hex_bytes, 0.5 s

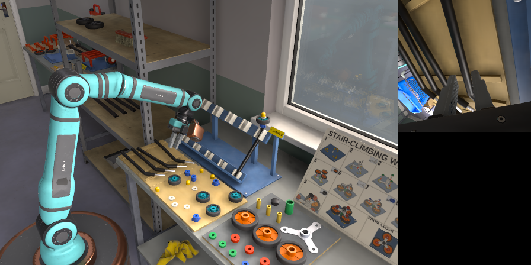R -135 861 1403, -38 87 -32, 74 49 46, 22. Base. Camera 924, -1 49 87, 100 2 0

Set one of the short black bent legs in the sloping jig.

7EF7EE90C800800800CD3800800800
